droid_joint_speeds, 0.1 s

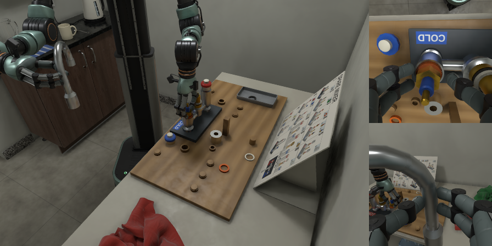R joints 30 3 74 81 -85 14, 605 -32 368, 14 97 -17, 99 -15 0, 13, tips 0 -15 144, 12 15 145, -12 14 145. L joints 0 15 102 15 -98 -28, 431 310 118, 6 0 -100, -85 52 -5, 41, tips 0 29 145, 12 -29 147, -12 -29 147. Torso joints 930. Base. Camera 1230 348 717, -77 -5 -64, -4 100 -3

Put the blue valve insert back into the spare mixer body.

[0.00, 0.00, 0.00, 0.00, 0.00, 0.00, 1.00, 0.000, 0.000, 0.000, 0.000, 0.000, 0.000, 0.000, 0.000, 0.000, 0.03, -0.11, -0.01, -0.22, -0.08, 2.08, 0.68, 0.000, 0.000, 0.000, 0.000, 0.000, 0.000, 0.000, 0.000, 0.000, 0.000, 0.000, 0.000, 0.00]
